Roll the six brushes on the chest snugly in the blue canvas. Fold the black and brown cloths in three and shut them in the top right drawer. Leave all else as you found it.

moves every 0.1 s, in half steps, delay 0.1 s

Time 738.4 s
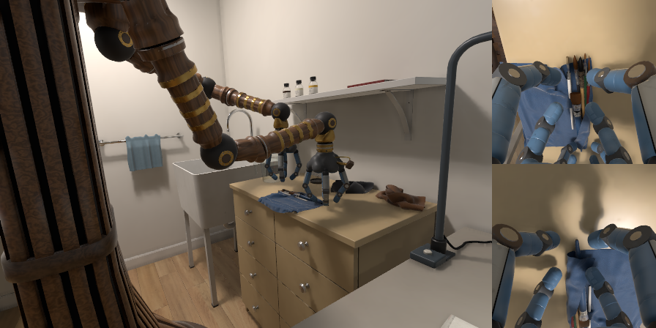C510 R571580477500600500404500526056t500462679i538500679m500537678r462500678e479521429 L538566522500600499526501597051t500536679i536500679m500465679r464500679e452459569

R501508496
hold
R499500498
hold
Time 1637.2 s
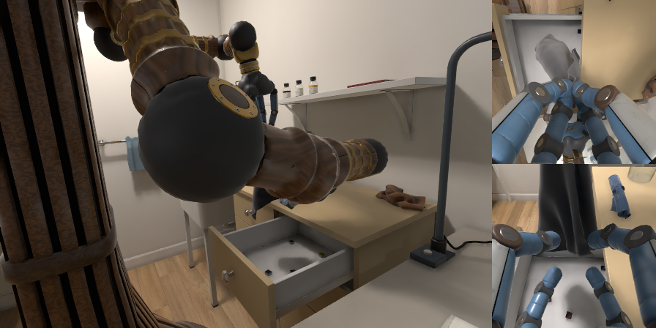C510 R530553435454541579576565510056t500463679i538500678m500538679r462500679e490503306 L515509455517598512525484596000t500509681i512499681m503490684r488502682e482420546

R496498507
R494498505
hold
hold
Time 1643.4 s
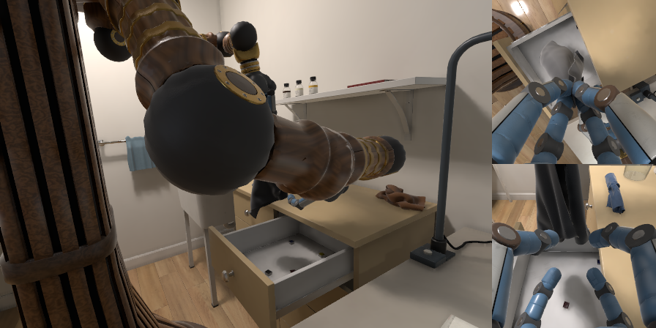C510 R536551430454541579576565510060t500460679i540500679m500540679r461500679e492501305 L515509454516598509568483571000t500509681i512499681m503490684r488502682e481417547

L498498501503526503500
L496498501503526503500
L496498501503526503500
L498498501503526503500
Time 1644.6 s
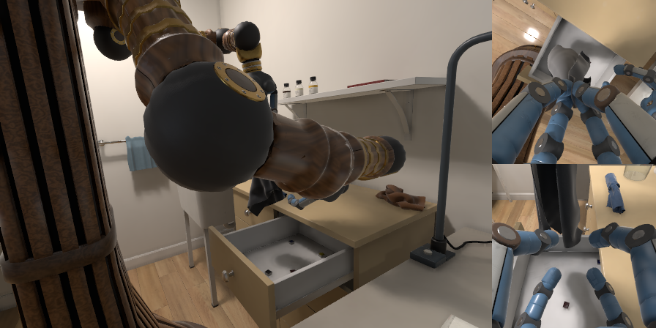C510 R536551430454541579576565510060t500460679i540500679m500540679r461500679e492501305 L515509455513599507597486522000t500509681i512499681m502490684r488502682e480413547

L498498501501512502500
L498498501502508501500
L498498501500504500500
hold
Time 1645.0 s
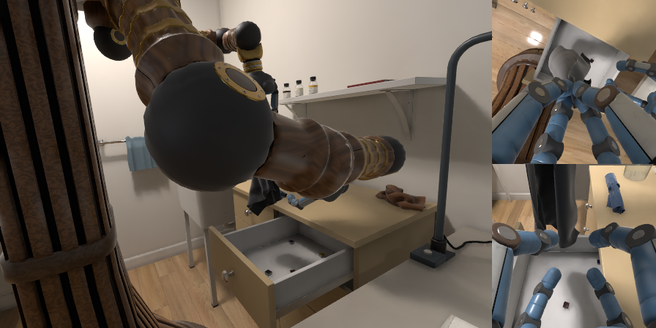C510 R536551430454541579576565510060t500460679i540500679m500540679r461500679e492501305 L515509455512599507598487517000t500509681i512499681m502490684r488502682e480413547

hold
hold
hold
hold
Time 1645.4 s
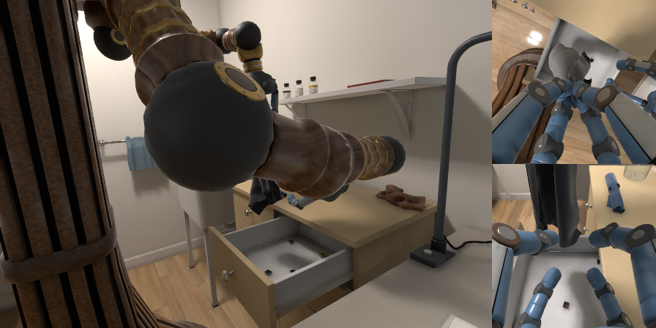C510 R536551430454541579576565510060t500460679i540500679m500540679r461500679e492501305 L515509455512599506598487517000t500509681i512499681m502490684r488502682e480413547

hold
hold
hold
hold
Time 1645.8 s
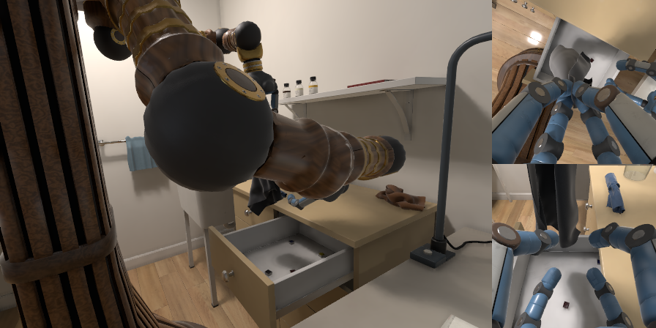C510 R536551430454541579576565510060t500460679i540500679m500540679r461500679e492501305 L515509455512599506598487517000t500509681i512499681m502490684r488502682e480413547

hold
hold
hold
hold
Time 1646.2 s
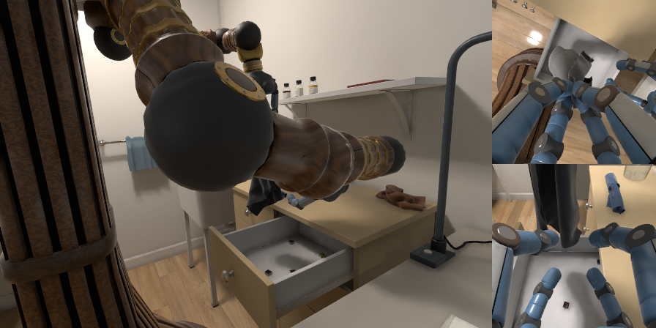C510 R536551430454541579576565510060t500460679i540500679m500540679r461500679e492501305 L515509455512599506598487517000t500509681i512499681m502490684r488502682e480413547

hold
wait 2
R494498500t500503500i498500500m500497500r503500500
R490500497t500502499m500497499r503500499
R485500495t500506498i492500497m500491497r508500497
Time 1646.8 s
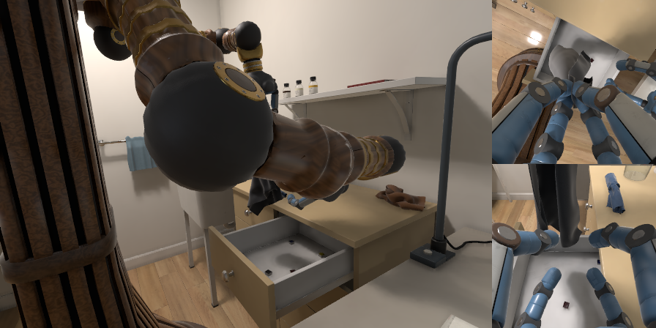C510 R535551429454541579576565510057t500462679i539500679m500538679r462500679e492501305 L515509455512599506598487517000t500509681i512499681m502490684r488502682e480413547

R479500494502500501500t500502500i497500500m500498500r502500500
R477500493t500503500i496500499m500495499r504500499
R479500494t500499502i502500502m500502502r498500502
R479500494t500502499i497500499m500497499r503500499e498492485
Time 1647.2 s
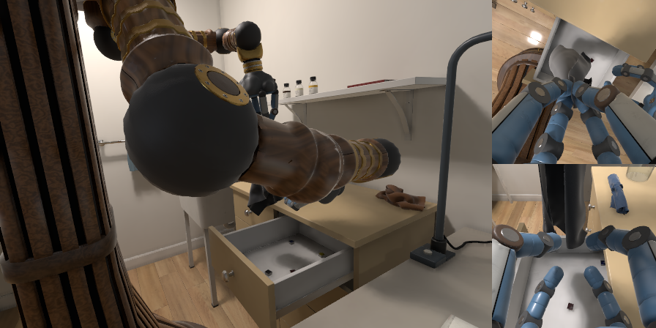C510 R531552428454540579575565511048t500465678i534500678m500533678r466500678e488501303 L515509455512599506598487517000t500509681i512499681m502490684r488502682e480413547

R479500494t500499500i501500501m500503501r498500501e504484480
R479500494e505482483
R479500494i502500501e505482485
R483500495e506482487
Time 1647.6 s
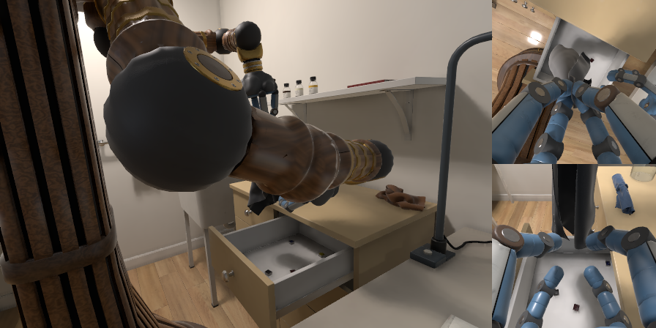C510 R527552426454540579575565511051t500465678i535500679m500535679r465500678e488497299 L515509455512599506598487517000t500509681i512499681m502490684r488502682e480413548

R487500496e509484490
Re509490496
hold
hold
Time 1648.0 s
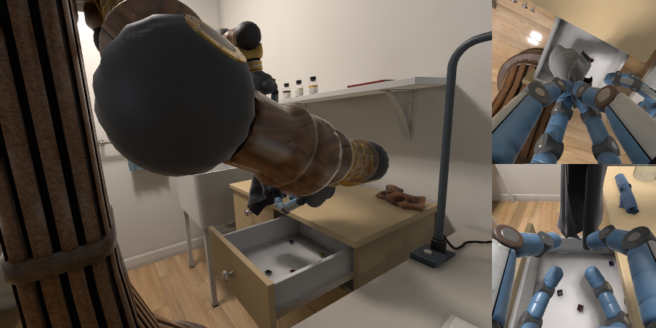C510 R525553426454540579575565511052t500465678i535500679m500536679r465500679e489495297 L515509455512599506598487517000t500509681i512499681m502490684r488502682e480413548

hold
hold
R499498502500498500500t500499500i501500500m500501500r499500500
R501496504500494500500
R505494506500490500500i501500500
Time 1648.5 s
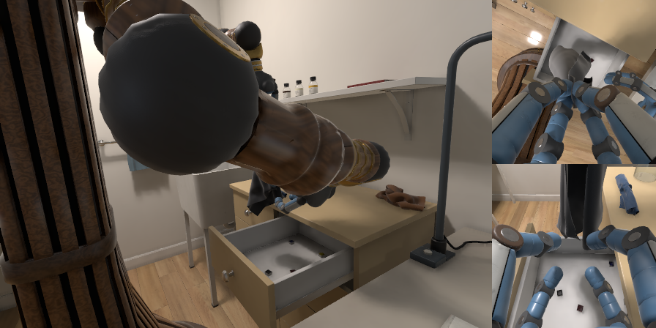C510 R526552426452540578575565512053t500464678i536500679m500536679r464500679e490495298 L515509455512599506598487517000t500509681i512499681m502490684r488502682e480413548

R507494506500488500500
R508494509500486500500
R507494510500484500500
R505494510500482500500
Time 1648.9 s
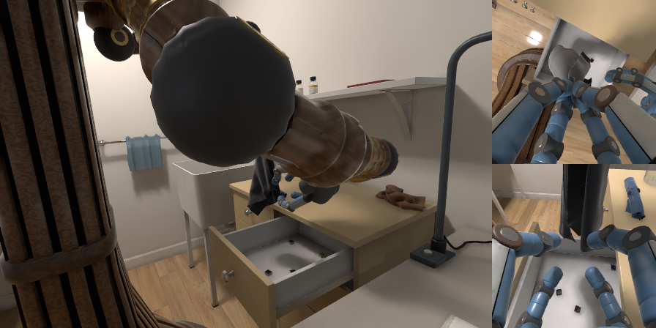C510 R528551427444540573573565520054t500464678i536500679m500537679r464500679e499494302 L515509455512599507598487517000t500509681i512499681m502490684r488502682e480413547

R504494509502480501500
R503494511502480501500
R500496513499480502500
R499496510500480500500
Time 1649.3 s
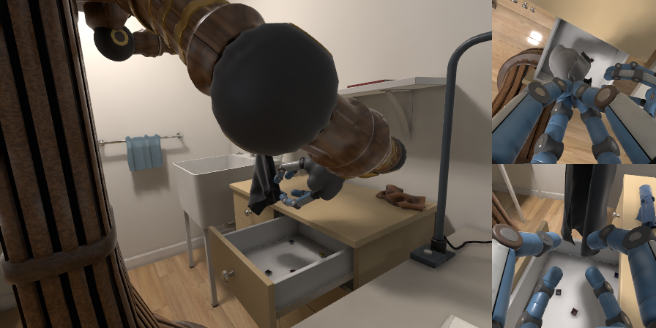C510 R528551429433538564568566532054t500464678i536500679m500537679r464500679e509493309 L515509455512599507598487517000t500509681i512499681m502490684r488502682e480413547

R497498510500480500500
R495498511500482500500
R494498513502480501500
R494498513502480501500
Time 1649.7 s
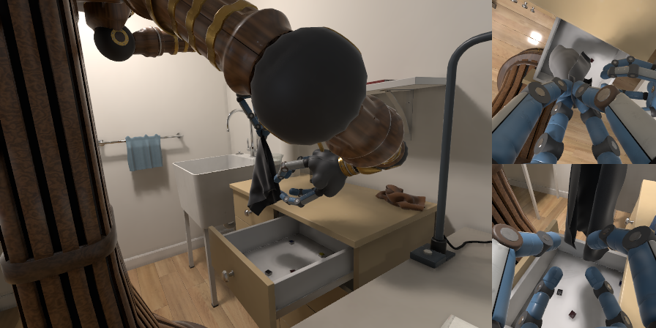C510 R528550431423537552562566544054t500464678i536500679m500537679r464500679e517493316 L515509455512599507598487517000t500509681i512499681m502490684r488502682e480413547

R492498514500482500500
R483500516500484500500e534494533
R472502517500486500500
R468504516500490500500
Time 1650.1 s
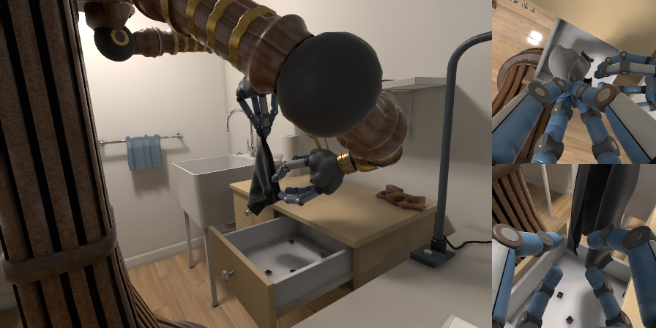C510 R525551434418537544557566550054t500464678i536500679m500537679r464500679e524492323 L515509455512599506598487517000t500509681i512499681m502490684r488502682e480413547

R466506515500492500500
R469506514500494500500
R476502510500496500500
R486500504
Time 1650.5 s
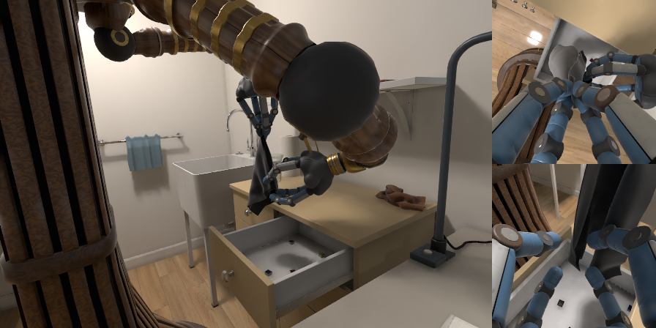C510 R519552436416537540554566553054t500464678i536500679m500537679r464500679e524494325 L515509455512599506598487517000t500509681i512499681m502490684r488502682e480413547

hold
hold
hold
R498498501
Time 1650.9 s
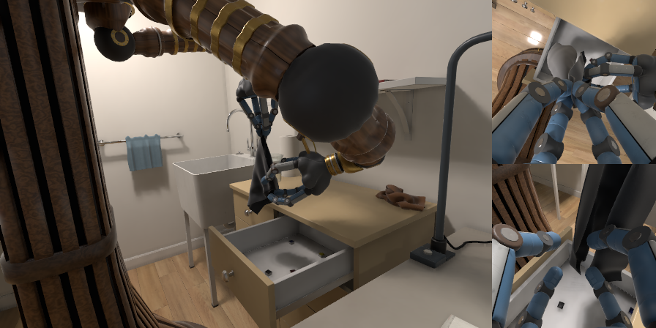C510 R518552436416537540554566553054t500464678i536500679m500537679r464500679e523494325 L515509455512599506598487517000t500509681i512499681m502490684r488502682e480413547

hold
hold
hold
hold
